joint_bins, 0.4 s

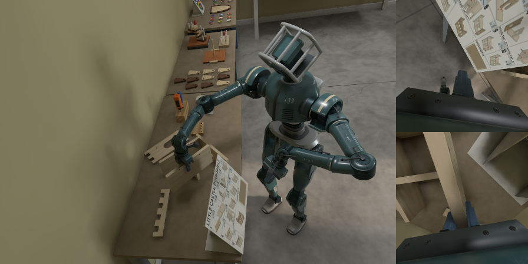R joints 81 24 -79 52 79 -89 25, 619 -218 221, 2 1 -100, -3 100 1, 18. L joints 92 58 -104 134 66 -63 78, 384 150 228, 31 -24 -92, -9 -97 22, 0. Torso joints 497. Base. Camera 1024 694 1386, -37 -63 -68, -76 63 -17

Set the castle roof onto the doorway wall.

99 139 127 147 116 150 148 3 128 128 128 128 128 128 128 0 128 128 128 128
